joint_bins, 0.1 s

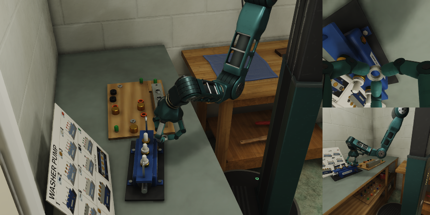R joints -51 19 100 -45 -112 -93, 402 279 112, 15 13 -98, -62 79 1, 22, tips 0 -21 136, 16 9 135, -16 9 135. Torso joints 717. Base. Camera 333 1253 934, 6 -82 -57, -100 -7 -2

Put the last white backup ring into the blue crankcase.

131 132 127 127 128 119 13 128 128 128 128 128 128 128 128 128 128 128 128 128
